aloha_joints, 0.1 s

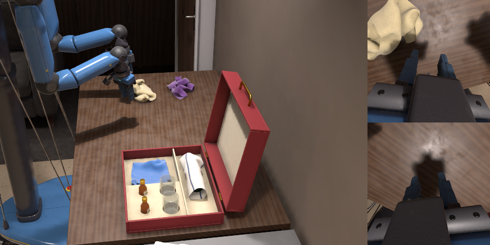R joints -22 -3 108 4 -94 -19, 423 -58 141, 14 14 -98, 66 -75 -1, 35. L joints -10 -3 109 6 -97 -17, 440 126 147, 14 -14 -98, -49 -87 6, 39. Torso joints 813. Base. Camera 324 -1938 1172, 16 83 -53, 98 -18 1
[-0.179, -0.047, 1.901, 0.113, -1.694, -0.302, 0.41, -0.386, -0.047, 1.882, 0.075, -1.649, -0.324, 0.37, 0.813, 0.000, 0.000, 0.000]

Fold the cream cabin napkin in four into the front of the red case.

[-0.181, -0.048, 1.903, 0.112, -1.695, -0.300, 0.41, -0.386, -0.049, 1.885, 0.076, -1.649, -0.324, 0.37, 0.813, 0.001, 0.051, 0.009]
